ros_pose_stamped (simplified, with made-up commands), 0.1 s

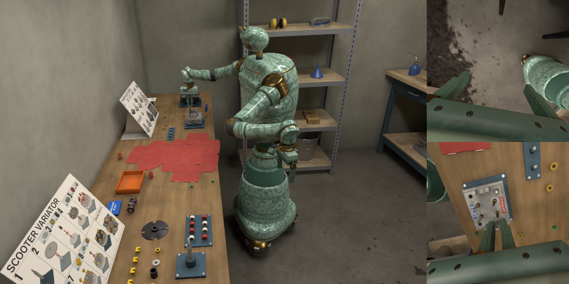R 429 -303 138, 1 2 -100, 98 -20 1, 13. L 154 573 83, 0 0 -100, 0 -100 0, 110. Base. Camera 711 1599 832, -20 -87 -46, -97 24 -4
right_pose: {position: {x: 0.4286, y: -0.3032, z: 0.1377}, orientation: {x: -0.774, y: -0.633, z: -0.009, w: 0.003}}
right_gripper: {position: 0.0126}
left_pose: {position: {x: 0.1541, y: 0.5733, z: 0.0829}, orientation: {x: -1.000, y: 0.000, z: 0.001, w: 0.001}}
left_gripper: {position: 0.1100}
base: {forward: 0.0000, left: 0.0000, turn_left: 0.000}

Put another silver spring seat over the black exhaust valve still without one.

right_pose: {position: {x: 0.4288, y: -0.3022, z: 0.1223}, orientation: {x: -0.774, y: -0.633, z: -0.009, w: 0.003}}
right_gripper: {position: 0.0000}
left_pose: {position: {x: 0.1543, y: 0.5734, z: 0.0828}, orientation: {x: -1.000, y: 0.000, z: 0.001, w: 0.001}}
base: {forward: 0.0001, left: 0.0000, turn_left: 0.000}
